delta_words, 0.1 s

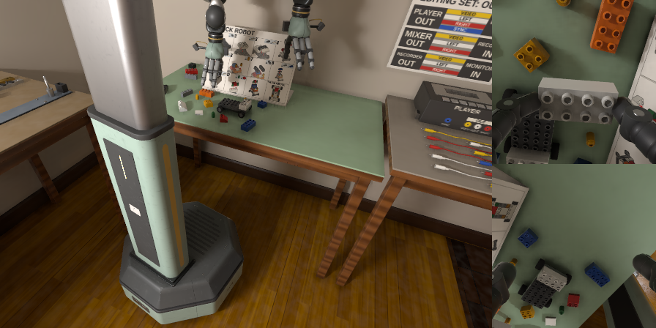R 195 318 1020, 0 100 0, 30 0 -95, 100, tips 0 -59 145, 23 103 129, 0 58 147, -23 103 129. L -101 451 1142, 0 100 -3, 28 3 96, 57, tips 0 41 145, 23 -89 140, 0 -34 146, -23 -84 143. Base. Camera 1299, 4 63 78, 100 -7 0

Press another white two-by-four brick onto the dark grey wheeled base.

R right 1 open 1t500500500i500500500m500500500r500500500 L right 42 up 2 near 40 cw 2 close 15t500471493i500499500m500541484r500502501 B500500500
